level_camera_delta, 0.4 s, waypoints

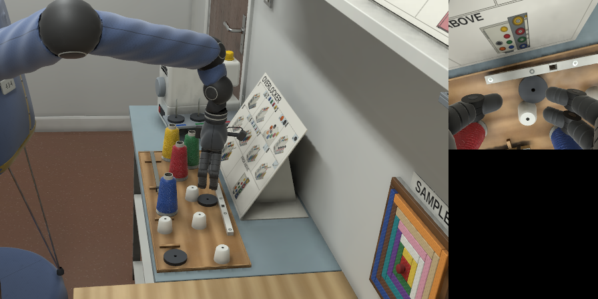R 25 838 1497, -1 100 0, -10 0 -100, 56, tips 0 -39 165, 15 39 167, -15 39 167. Base. Camera 905, 3 45 89, 100 -8 0

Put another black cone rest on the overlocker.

R498529478500489500501t500500500i500500500m500500500 B500500500
